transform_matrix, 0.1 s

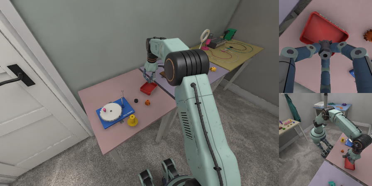R 598 -132 111, 1 0 -100, -52 85 -1, 20, tips 0 -19 146, 16 9 146, -16 9 146. Base. Head -23 47. Camera 57 179 616, 63 -26 -73, -39 -92 0
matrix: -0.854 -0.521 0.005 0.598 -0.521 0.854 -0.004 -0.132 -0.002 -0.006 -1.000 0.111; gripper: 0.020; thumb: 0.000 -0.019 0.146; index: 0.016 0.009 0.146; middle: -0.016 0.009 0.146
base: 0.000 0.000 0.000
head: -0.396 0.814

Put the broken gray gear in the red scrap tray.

matrix: -0.854 -0.521 0.012 0.601 -0.521 0.854 -0.007 -0.132 -0.006 -0.012 -1.000 0.086; gripper: 0.006; thumb: 0.000 -0.008 0.141; index: -0.001 0.000 0.137; middle: 0.000 0.001 0.138
